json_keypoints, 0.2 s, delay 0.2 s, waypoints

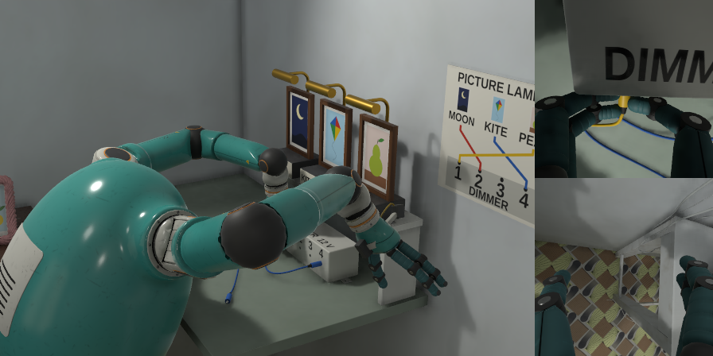R 422 -452 193, 47 -31 -83, 6 -92 38, 126, tips 0 -75 146, 12 74 147, -12 74 147. L 492 94 36, 12 -1 -99, -7 -100 0, 6, tips 0 13 130, 12 -11 130, -12 -10 131. Base. Camera -392 -1298 822, 48 81 -34, 86 -52 0
{"right": {"points": [366.2, -415.0, 292.7, 418.5, -384.5, 166.0, 426.5, -519.6, 220.9], "thumb": [0.0, -74.9, 145.6], "index": [11.5, 73.7, 146.7], "middle": [-11.5, 73.7, 146.7]}, "left": {"points": [477.1, 94.7, 155.5, 491.1, 80.8, 36.4, 492.8, 106.9, 36.4], "thumb": [0.0, 12.8, 129.7], "index": [11.5, -11.4, 130.4], "middle": [-11.5, -9.6, 130.5]}, "base": [0.0, 0.0, 0.000]}

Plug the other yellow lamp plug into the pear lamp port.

{"right": {"points": [365.8, -414.7, 292.6, 418.2, -384.1, 165.9, 426.2, -519.2, 220.8]}, "left": {"points": [475.8, 94.9, 155.4, 489.4, 72.5, 36.3, 492.4, 116.0, 36.5], "thumb": [0.0, 20.7, 129.3], "index": [11.5, -20.4, 130.4], "middle": [-11.5, -20.6, 130.5]}, "base": [-0.3, 0.0, 0.000]}
